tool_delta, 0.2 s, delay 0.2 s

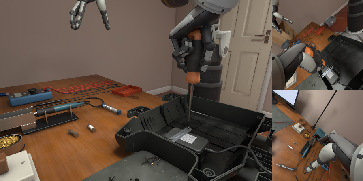R -127 -26 537, 0 100 0, -77 0 -63, 81, tips 13 -10 103, 18 89 104, 3 90 105, -11 90 102, -24 88 86. L 118 59 340, 15 99 2, 56 -6 -83, 20, tips 12 -23 104, 20 -54 104, 5 -56 104, -9 -36 47, -18 -35 43. Camera 254, 0 30 95, 100 -1 0

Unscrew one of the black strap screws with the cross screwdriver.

R500500501500500500500 L508494504500500500485t503479493i498507498m500507497r500500500l500500500
